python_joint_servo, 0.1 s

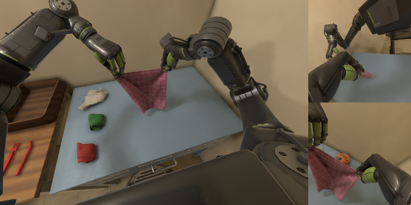R joints 62 43 -32 130 53 -102 60, 459 -164 1105, 19 20 -96, 98 1 19, 0, tips 15 45 123, 22 52 126, 3 47 126, -12 47 122, -28 49 109. L joints 94 20 -73 64 135 -100 -74, 456 33 1116, -14 -15 -98, 64 74 -20, 0, tips 9 -46 122, 21 -47 124, 4 -53 127, -12 -47 122, -28 -48 109. Torso joints 413. Base. Head -15 52. Camera 96 -21 1374, 59 -16 -79, -26 -97 0
right.servo_j([1.081, 0.747, -0.554, 2.271, 0.918, -1.786, 1.044])
right.gripper.move(0.000)
right.move_thumb(0.015, 0.045, 0.123)
right.move_index(0.022, 0.052, 0.126)
right.move_middle(0.003, 0.047, 0.126)
right.move_ring(-0.012, 0.047, 0.122)
right.move_little(-0.028, 0.049, 0.109)
left.servo_j([1.642, 0.347, -1.280, 1.114, 2.358, -1.745, -1.292])
left.gripper.move(0.000)
left.move_thumb(0.009, -0.046, 0.122)
left.move_index(0.021, -0.047, 0.124)
left.move_middle(0.004, -0.053, 0.127)
left.move_ring(-0.012, -0.047, 0.122)
left.move_little(-0.028, -0.048, 0.109)
torso.move(0.413)
base.move(0.000, 0.000, 0.000)
head.move(-0.263, 0.909)

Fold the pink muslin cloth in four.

right.servo_j([1.136, 0.766, -0.596, 2.280, 0.932, -1.806, 1.046])
right.move_thumb(0.021, 0.083, 0.098)
right.move_index(0.018, 0.024, 0.112)
right.move_middle(0.006, 0.035, 0.119)
right.move_ring(-0.012, 0.048, 0.122)
left.servo_j([1.636, 0.327, -1.278, 1.090, 2.353, -1.773, -1.322])
left.move_thumb(0.021, -0.084, 0.098)
left.move_index(0.018, -0.024, 0.111)
left.move_middle(0.005, -0.035, 0.117)
left.move_ring(-0.013, -0.047, 0.122)
torso.move(0.411)
head.move(-0.265, 0.909)
